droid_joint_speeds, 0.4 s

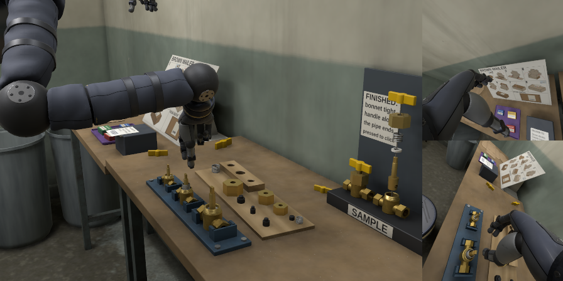R joints -44 23 58 109 86 -85 -75, 188 -489 109, 4 3 -100, 79 61 5, 33, tips 15 23 125, 24 71 126, 7 71 125, -10 40 66, -21 39 59. L joints 93 0 -73 79 53 -98 71, 579 -93 428, 0 0 -100, -100 0 0, 96, tips 15 12 123, 21 -106 124, 4 -106 125, -13 -107 122, -28 -104 102. Torso joints 853. Base. Camera -624 -1000 448, 83 47 -30, 48 -88 -3

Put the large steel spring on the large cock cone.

[0.50, 0.41, -0.63, -0.33, -0.14, 0.05, -0.04, 0.66, 0.000, 0.000, 0.000, 0.000, 0.000, 0.000, 0.000, 0.000, 0.000, 0.000, 0.000, 0.000, 0.000, 0.000, 0.000, 0.00, 0.01, 0.00, 0.02, 0.00, -0.01, 0.01, 0.00, 0.000, 0.000, 0.000, 0.000, 0.000, 0.000, 0.000, 0.000, 0.000, 0.000, 0.000, 0.000, 0.000, 0.000, 0.000, 0.000, 0.000, 0.000, 0.000]
